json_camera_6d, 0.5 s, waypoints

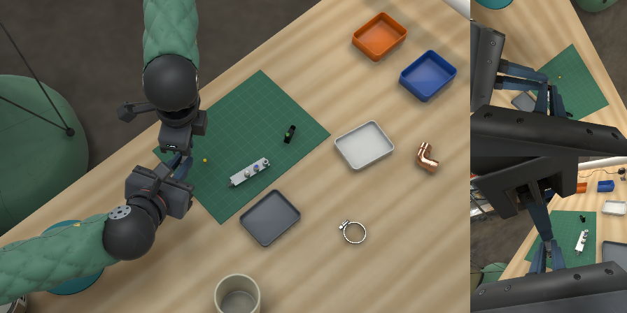R -97 10 1208, 36 -54 76, 92 32 -21, 11. L -89 -18 1196, 5 45 89, 18 -88 44, 6. Camera 1201, -4 -45 -89
{"right": {"position": [-0.097, 0.010, 1.208], "rotation": [0.132, -0.782, -0.610, 0.925, 0.318, -0.209], "gripper": 0.011}, "left": {"position": [-0.089, -0.018, 1.196], "rotation": [-0.984, -0.136, 0.119, 0.175, -0.881, 0.440], "gripper": 0.006}}

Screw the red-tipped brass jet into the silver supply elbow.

{"right": {"position": [-0.096, 0.010, 1.209], "rotation": [0.132, -0.782, -0.610, 0.923, 0.321, -0.212], "gripper": 0.000}, "left": {"position": [-0.088, -0.019, 1.196], "rotation": [-0.281, -0.851, 0.444, 0.959, -0.269, 0.090], "gripper": 0.000}}
